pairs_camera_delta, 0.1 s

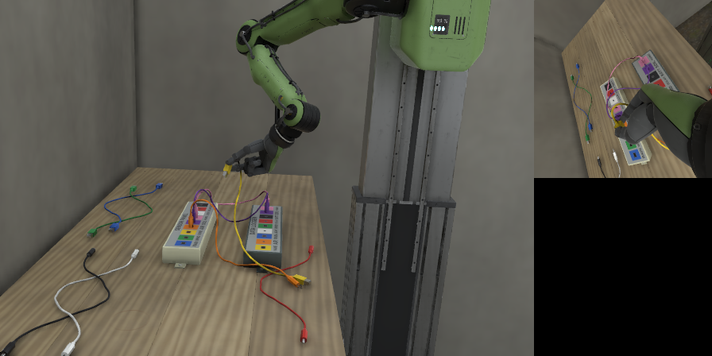R -85 -33 1333, -94 33 2, 21 54 81, 2, tips 15 35 124, 16 59 125, 7 45 63, -10 43 55. Base. Camera 543, 4 -96 -27

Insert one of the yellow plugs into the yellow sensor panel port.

position x=-8 y=+2 z=+0 rotation rx=+9.8 ry=-6.2 rz=-4.0 grip=-2 thumb thumb_x=+4 thumb_y=+28 thumb_z=-12 index index_x=+6 index_y=-28 index_z=-14 middle middle_x=+0 middle_y=-1 middle_z=+0 ring ring_x=+0 ring_y=+0 ring_z=+0 | base forward=+0 left=+0 turn_left=+0.0
